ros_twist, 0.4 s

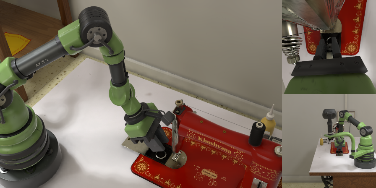R 349 -59 36, 42 -32 -85, -60 -80 0, 19. Camera 200 -637 799, 13 70 -70, 97 -23 -5

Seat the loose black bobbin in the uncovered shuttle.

twist: {linear: {x: 0.009, y: -0.013, z: -0.015}, angular: {x: 0.00, y: 0.00, z: 0.00}}
gripper: {position: 0.016}
